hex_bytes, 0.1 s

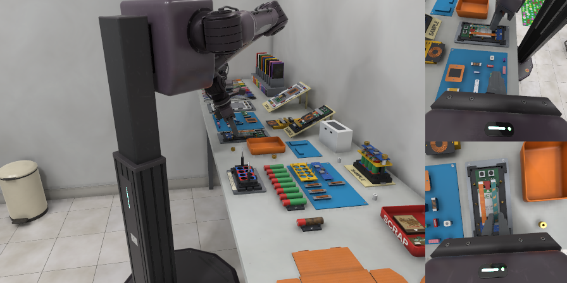R 74 505 1298, 36 93 4, 11 0 -99, 10. L 32 458 1506, 7 73 -68, -99 0 -10, 0. Base. Camera 1391, -1 39 92, 100 3 0

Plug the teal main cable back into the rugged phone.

7FB80180D800800800FFF800800800800800800FFF800800800
